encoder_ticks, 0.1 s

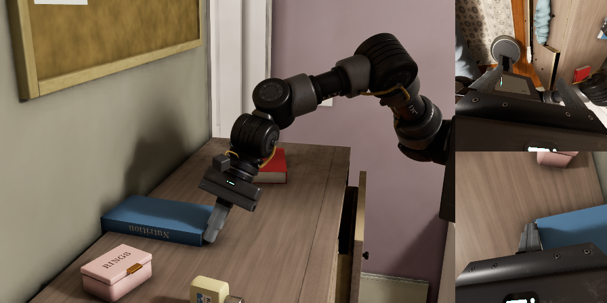R joints 129 -6 138 78 39 18 166, 719 -398 20, 52 -9 -85, 34 -89 30, 0. L joints 162 10 -138 70 82 98 -50, 366 71 349, 3 -27 -96, 21 -94 27, 110. Torso joints 845. Camera 1321 199 458, -70 -64 -31, -67 74 -1
3519,1978,3621,2940,2492,2248,3938,0,3889,2162,476,2845,2979,3162,1484,110,845

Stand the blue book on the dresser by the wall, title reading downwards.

3536,1983,3616,2933,2488,2249,3946,0,3886,2158,479,2842,2975,3162,1482,110,845
